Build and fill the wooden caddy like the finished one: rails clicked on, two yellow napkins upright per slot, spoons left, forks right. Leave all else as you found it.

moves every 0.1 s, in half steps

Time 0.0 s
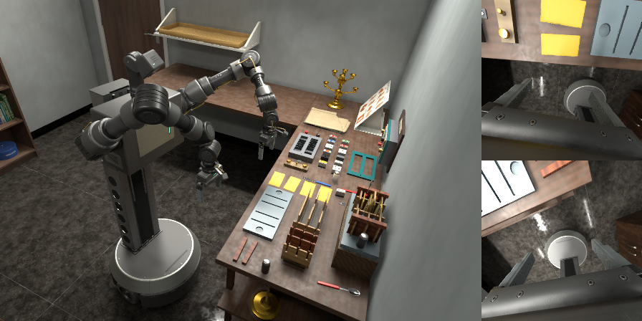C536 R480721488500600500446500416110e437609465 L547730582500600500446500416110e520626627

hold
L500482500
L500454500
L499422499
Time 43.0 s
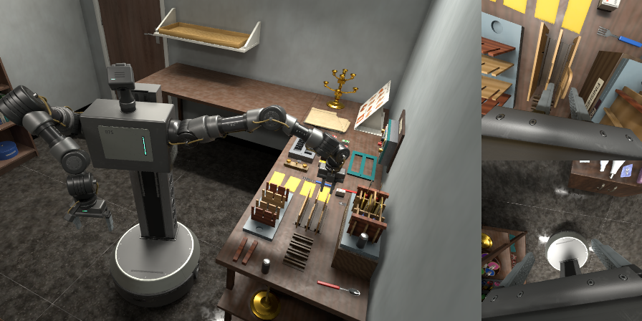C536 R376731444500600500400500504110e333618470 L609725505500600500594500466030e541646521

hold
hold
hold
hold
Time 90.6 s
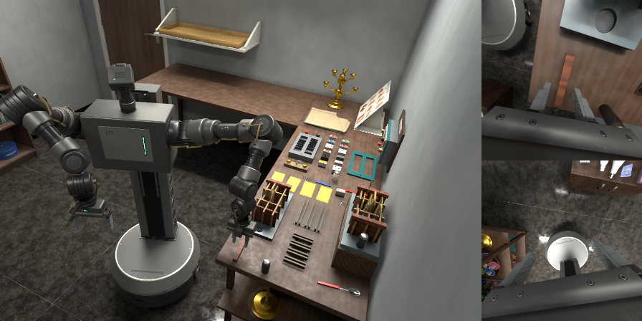C536 R375731444500600500400500504110e333619470 L514758455500600500593500463042e532646497

L506540500
L506550500
L504542499
L501524501
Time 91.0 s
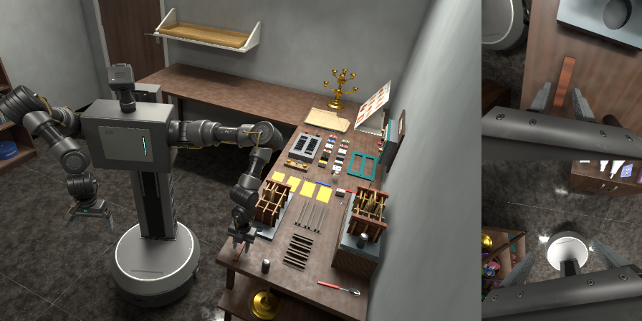C536 R376731444500600500400500504110e333619470 L515767455500600501593500464042e532651493

hold
hold
L500500500499500499460
L500500500499500499460
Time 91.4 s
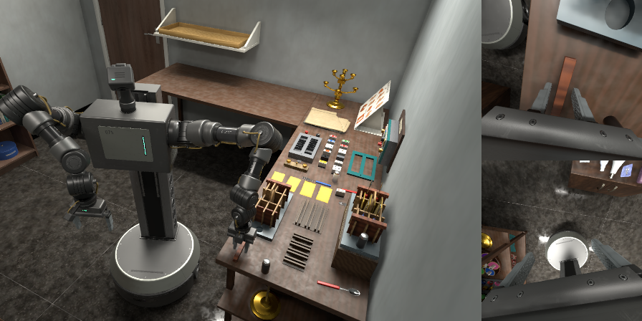C536 R375730444500600500400500504110e333619470 L515767455500600500593500464032e533651493

L500500500500500500461
hold
hold
hold
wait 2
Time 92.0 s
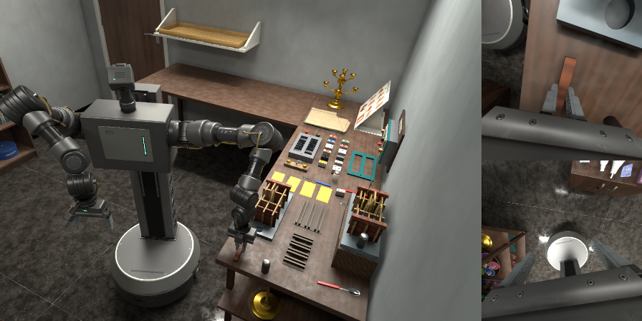C536 R375731444500600500400500504110e333619470 L515767455500600500593500463017e533652493

L499476501500498500500
L501450504500494500500
L511420514499480496500
L523402527500462492500
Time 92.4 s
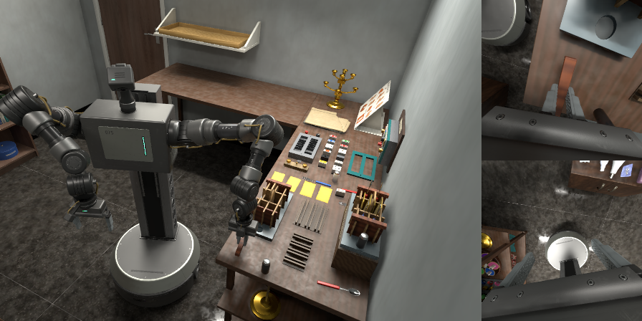C536 R375731444500600500400500504110e333619470 L517756456502600499596498472017e534647498

L530386537502450487500
L536386543503442486500
L539406546503436486500
L543432551505432485500
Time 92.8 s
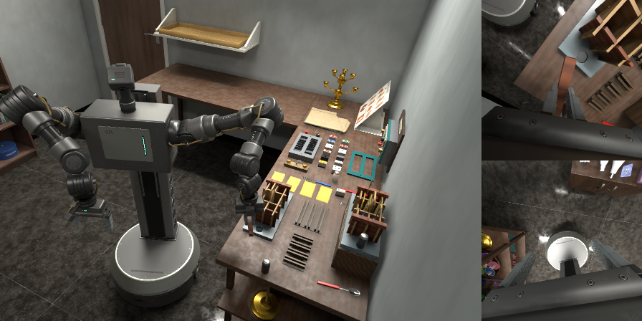C536 R375731444500600500400500504110e333619470 L524735465510599503599490513017e534635512

L543464553507430485500
L543486556510428485500
L541498555512428486500e493490498
L541500555513430488500e489482497
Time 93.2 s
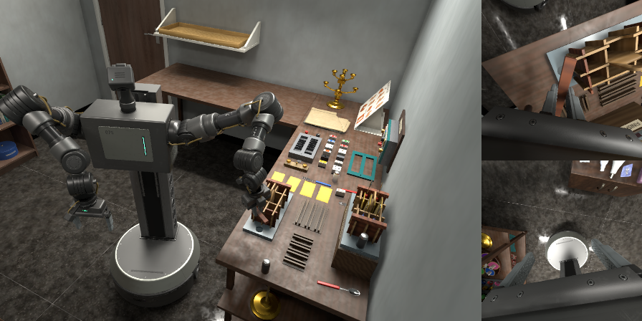C536 R376731444500600500400500504110e333619470 L532732476515597516579478558017e533632516

L538498555512430489500e493488498
L534500553513434490500e493490496
L529504547513442493500e490490490
L525512537511452495500e496498490
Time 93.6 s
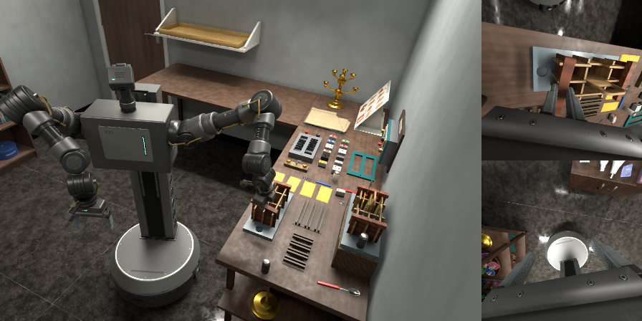C536 R376731444500600500400500504110e333619470 L539733486511595531546468583017e531630515

L514520523506470497500
L505528511503486497500
L501520504
L500508500500500500500
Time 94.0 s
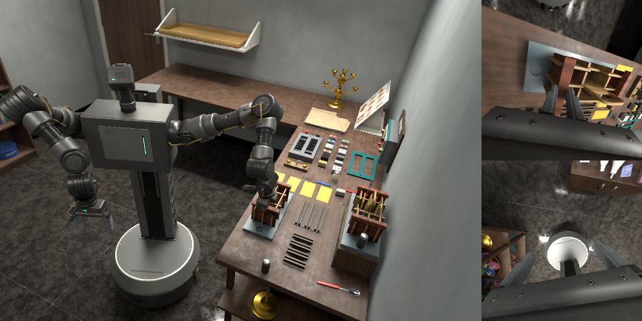C536 R376730444500600500400500504110e333619470 L540737489509594534536465587017e533632513

L499500499
hold
hold
hold
L497504500
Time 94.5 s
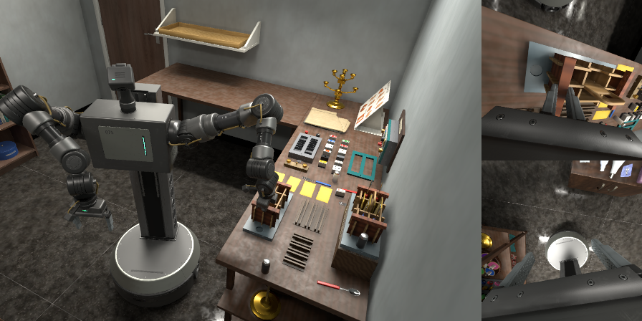C536 R376731444500600500400500504110e333619470 L540737489508594534537466586017e533633514

L497508500
L497510500
L497508506
L498508510
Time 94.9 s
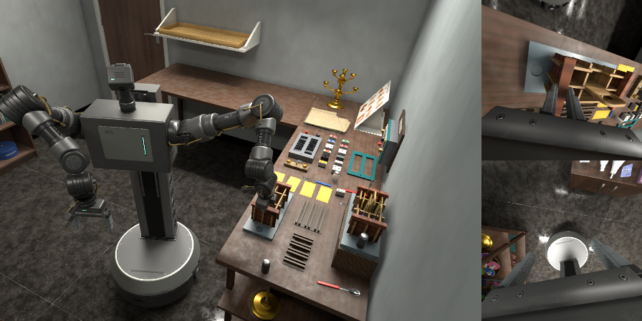C536 R375730444500600500400500504110e333619470 L540738489510594533536465587017e533633513

L497508511
L493506510
L491506508500500500500
L491508505497498494500
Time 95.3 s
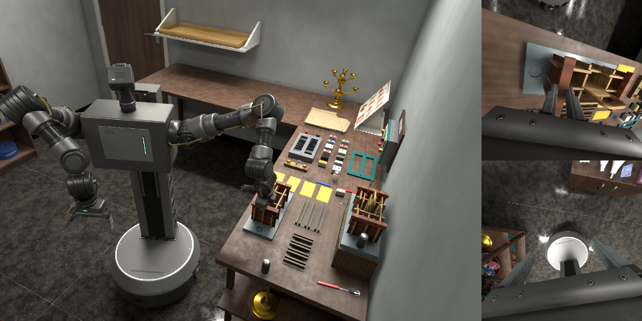C536 R376731444500600500400500504110e333619470 L540738490511594533537466586017e533633514

L494508506497500494500
L498510507497506500500
L501510507493506504500
L501510507486502508500
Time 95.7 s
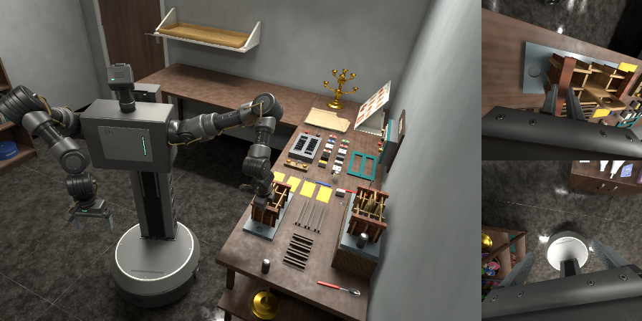C536 R375731444500600500400500504110e333619470 L539739490514595530538467586017e534633517

L501506507483500511500
L498506507483502508500
L498506504483502508500
L498506504483500508500
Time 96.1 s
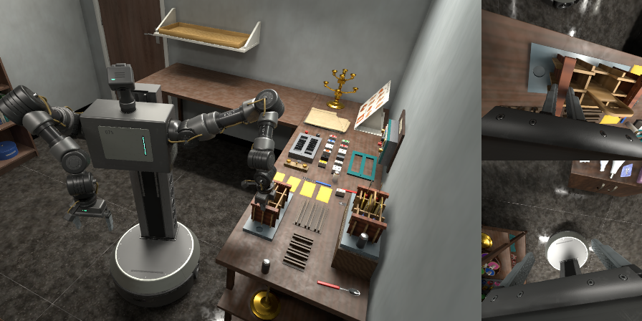C536 R375731444500600500400500504110e333619470 L540739491509598517540481590017e537634528

L500504503484500510500
L499502501484500510500
L499504499484500510500
L497506494483500508500
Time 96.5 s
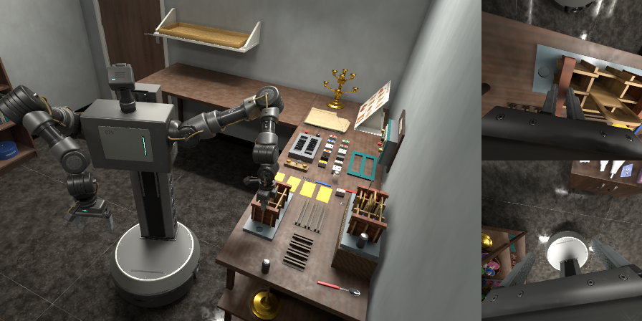C536 R376730444500600500400500504110e333619470 L540740491502600505541494591017e538635538

L497508494489500505500
L497510497
L499514499
L499516499
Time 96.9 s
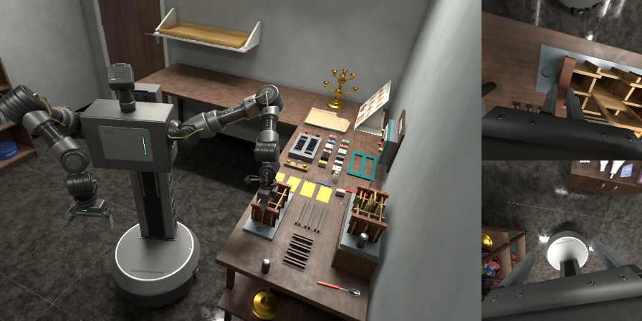C536 R375730444500600500400500504110e333619470 L540740490500600500541499591017e538635541

L497518500
L500500500
hold
hold
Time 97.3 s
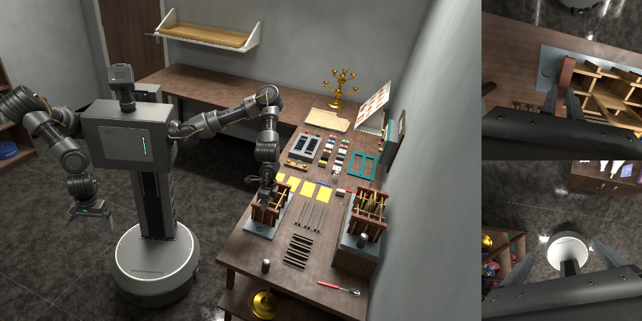C536 R376731444500600500400500504110e333619470 L540740490500600500541500591017e538635541

hold
hold
L499500499
L497500500500500500519
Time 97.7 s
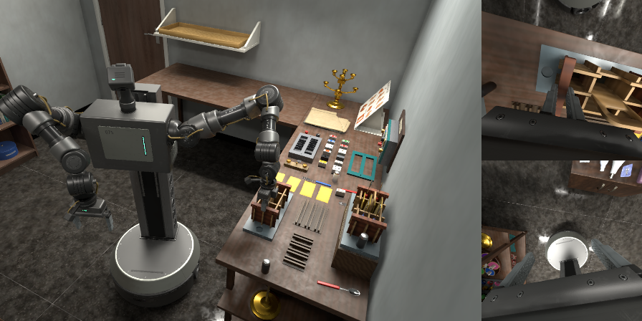C536 R375730444500600500400500504110e333619470 L540740490500600500541500591017e538635541

hold
hold
L499500499
hold
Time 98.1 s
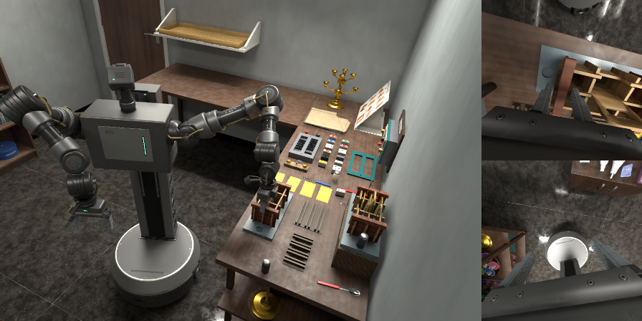C536 R375730444500600500400500504110e333619470 L539740490500600500541500591036e538635541

hold
L500490500
L499468499
L499456479500508500520
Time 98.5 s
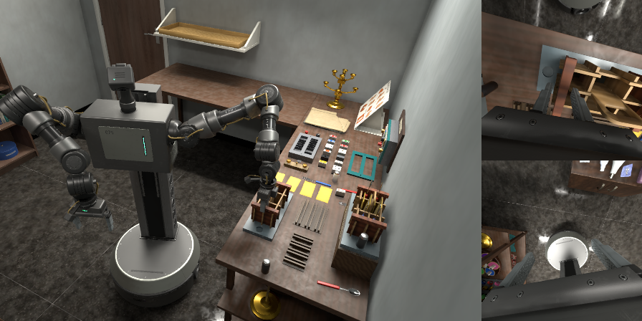C536 R376731444500600500400500504110e333619470 L540738489500600500541500591036e537634541

L499464441500524500500
L499482404500538500500
L500496381500544500500e498510397
L500502376500546500500e487504385
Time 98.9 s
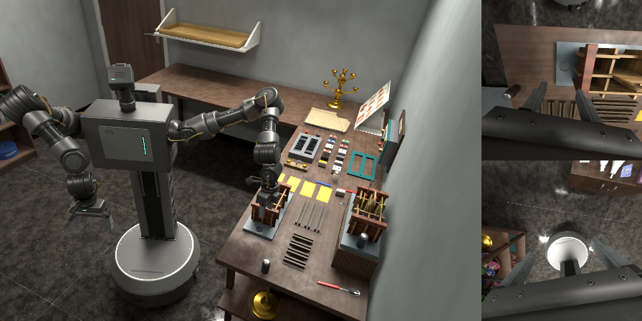C536 R375730444500600500400500504110e333619470 L540733473500600500560500580056e536634528

L499502377500546500500e475500381
L499510380499546501500e465502379
L497528381499546501500
L498544391497542500500
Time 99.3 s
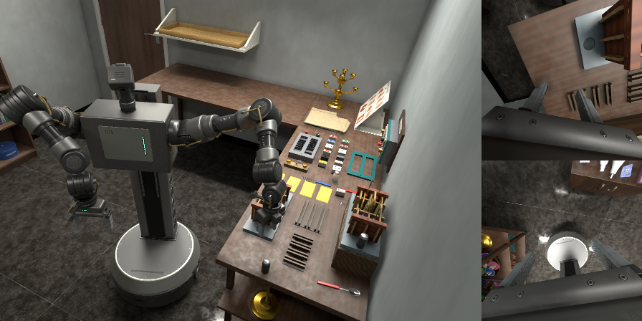C536 R375730444500600500400500504110e333619470 L539735449499600501582500557056e530634503

L499556404497536500500
L500552425499528499500
L500540448499520499500
L499522467497512500500
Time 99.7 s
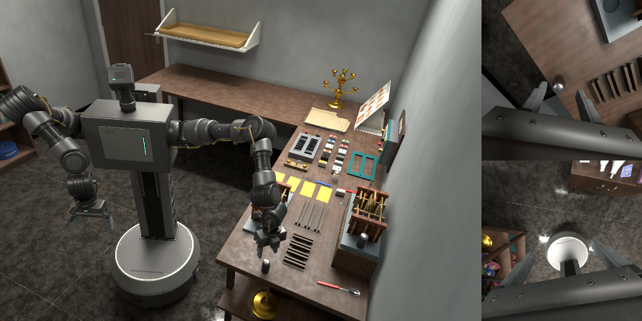C536 R376731444500600500400500504110e333619470 L539746433499600501592500538056e523642485

L500510486497506500500
hold
hold
hold
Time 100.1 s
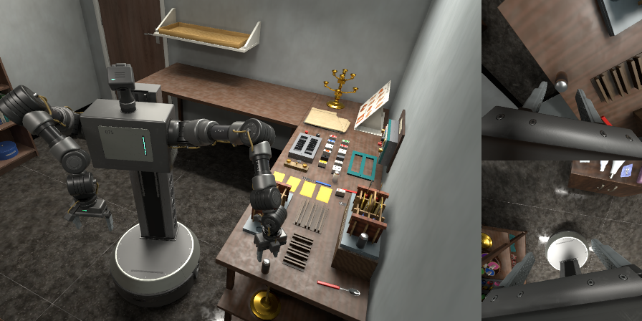C536 R376730444500600500400500504110e333619470 L539747431499600500593501536056e523643484

hold
L500522500
L501546501
L501558501
